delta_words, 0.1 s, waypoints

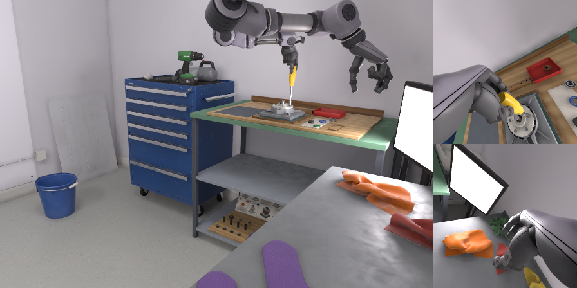R 444 123 1011, 0 100 0, 100 0 -2, 53, tips 15 13 124, 24 81 125, 5 81 126, -11 40 66, -27 38 59. L 397 137 1798, 5 100 -2, -43 0 -90, 21, tips 14 -25 124, 22 -61 126, 5 -62 125, -12 -43 55, -28 -40 51. Base. Camera 1243, 0 29 96, 100 -1 0

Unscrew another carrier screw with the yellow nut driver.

R near 1 tipaway 0 open 1t501499500i500500500m500500500r500500500l500500499 L down 3 near 1 ccw 31 close 15t506462484i498520491m500521488r500500500l500500500 B500500500
